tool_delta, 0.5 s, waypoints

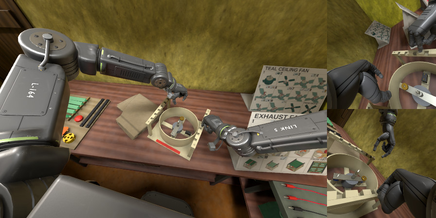R 191 469 302, -10 94 34, -24 -35 91, 0, tips 18 37 68, 14 43 105, 5 37 63, -9 34 55, -19 32 50. L 81 412 417, 3 100 3, -88 4 -47, 23, tips 13 -15 104, 13 -64 105, 5 -37 62, -8 -34 55, -18 -33 50. Base. Head 14 49. Camera 1415, 0 75 66, 100 0 0

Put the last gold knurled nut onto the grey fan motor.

R499499509502500500500t500500501i499506501m500500500r500500501l500500501 L432626505499499447499t500500500i500500500m500500500r500500499l500500500 B500500500
